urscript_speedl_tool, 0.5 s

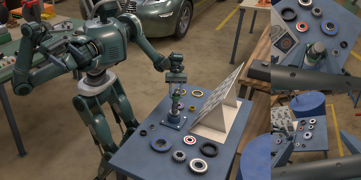R -265 483 984, 80 50 -34, -38 -3 -92, 110. L 202 782 1158, -5 71 -70, -100 0 7, 41. Base. Camera 1756, -1 54 84, 100 1 0

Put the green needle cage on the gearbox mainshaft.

speedl(in_tool([0.000, 0.000, 0.000, 0.00, 0.00, 0.00]), a=5) # right
rq_move(0) # right
speedl(in_tool([-0.017, 0.001, 0.016, 0.00, 0.00, 0.00]), a=5) # left
rq_move(168) # left
set_base([0.000, 0.000, 0.000])
